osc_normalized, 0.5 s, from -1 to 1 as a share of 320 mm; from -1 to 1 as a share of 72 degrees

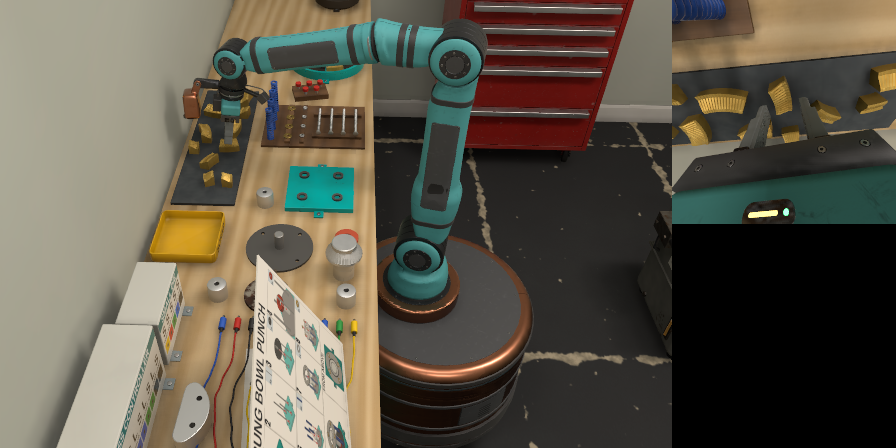R 610 37 60, 15 6 -99, -41 91 0, 42. Camera -95 1352 1061, 22 -71 -67, -95 -30 1

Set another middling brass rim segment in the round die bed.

[-0.002, -0.004, -0.005, -0.001, 0.001, -0.004, 0.24]
